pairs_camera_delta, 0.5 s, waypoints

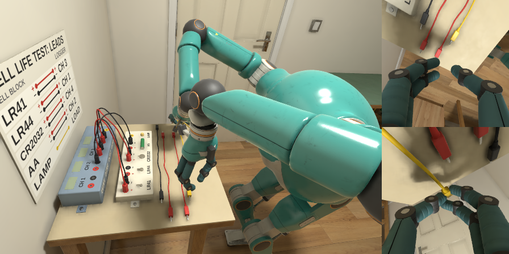R -47 -25 910, -18 24 95, -90 -42 -7, 0, tips 0 -6 143, 12 13 147, -12 -1 142. L 12 136 540, -9 83 55, 81 -26 52, 17, tips 0 18 146, 12 -17 147, -12 -17 146. Base. Camera 526, 8 -83 -55

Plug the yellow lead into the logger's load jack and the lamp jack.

R: position x=+3 y=-5 z=-14 rotation rx=-28.4 ry=+2.1 rz=+0.9 thumb thumb_x=+0 thumb_y=+9 thumb_z=-4 index index_x=+0 index_y=-17 index_z=-7 middle middle_x=+0 middle_y=-2 middle_z=+0 | L: position x=-9 y=+1 z=+55 rotation rx=-28.2 ry=+1.1 rz=-5.2 thumb thumb_x=+0 thumb_y=+0 thumb_z=+0 index index_x=+0 index_y=+0 index_z=+0 middle middle_x=+0 middle_y=+0 middle_z=+0 | base forward=+0 left=+0 turn_left=+0.0
